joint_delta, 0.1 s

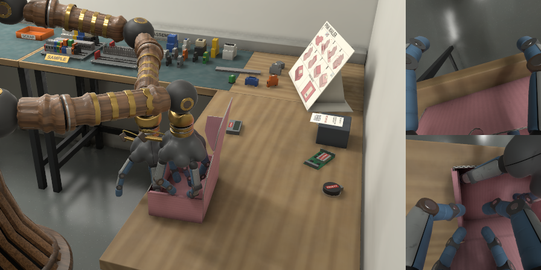R joints 24 85 -90 67 90 -84 -5, 833 -100 951, -1 11 -99, 67 74 8, 49, tips 0 -33 177, 36 0 179, 0 36 179, -34 1 178. L joints 20 80 -98 88 77 -79 8, 713 -17 861, 7 -2 -100, -46 89 -5, 195, tips 0 110 179, 110 0 179, 0 -113 177, -110 0 179. Torso joints 315. Base. Camera 1182 -1114 1707, -25 84 -49, 96 30 2

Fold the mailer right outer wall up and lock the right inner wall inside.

R505488500499499513490506t500495503i500500500m500499500r497497503 L499499502491511496487500t500500500i500500500m504501501r502504501 T499 B500500500
